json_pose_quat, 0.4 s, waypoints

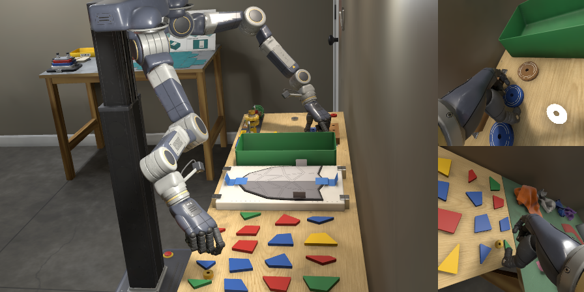R 299 -718 73, 0 0 -100, 81 -58 0, 24, tips 16 20 106, 17 74 108, 6 44 74, -10 40 66, -22 39 60. L 586 159 9, -6 -6 -100, -70 72 0, 41, tips 15 -9 117, 15 -85 118, 7 -44 74, -10 -40 66, -22 -39 60. Base. Camera 537 -1763 775, -16 91 -38, 99 14 -8
{"right": {"position": [0.299, -0.718, 0.073], "rotation": [0.001, -0.889, -0.457, -0.001], "gripper": 0.024, "thumb": [0.016, 0.020, 0.106], "index": [0.017, 0.074, 0.108], "middle": [0.006, 0.044, 0.074], "ring": [-0.010, 0.040, 0.066], "little": [-0.022, 0.039, 0.060]}, "left": {"position": [0.586, 0.159, 0.009], "rotation": [0.040, 0.375, -0.926, 0.015], "gripper": 0.041, "thumb": [0.015, -0.009, 0.117], "index": [0.015, -0.085, 0.118], "middle": [0.007, -0.044, 0.074], "ring": [-0.010, -0.040, 0.066], "little": [-0.022, -0.039, 0.060]}, "base": [0.000, 0.000, 0.000]}

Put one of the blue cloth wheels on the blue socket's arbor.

{"right": {"thumb": [0.016, 0.019, 0.107], "little": [-0.021, 0.039, 0.060]}, "left": {"position": [0.586, 0.158, 0.006], "gripper": 0.037, "thumb": [0.015, -0.012, 0.112], "index": [0.015, -0.081, 0.112], "ring": [-0.010, -0.039, 0.065], "little": [-0.021, -0.039, 0.060]}, "base": [0.000, 0.000, -0.001]}
